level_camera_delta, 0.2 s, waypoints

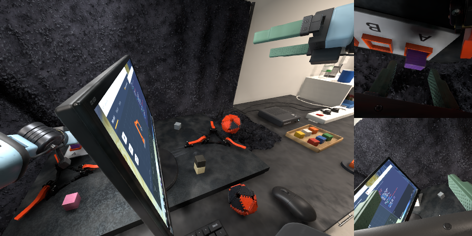R 212 5 351, -67 17 72, 74 26 62, 110. L -438 359 451, -28 62 73, -94 -2 -34, 52. Base. Head -31 29. Camera 1188, 0 48 87, 100 0 0

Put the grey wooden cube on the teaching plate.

R500500500 L514478491494508498540 B500500500
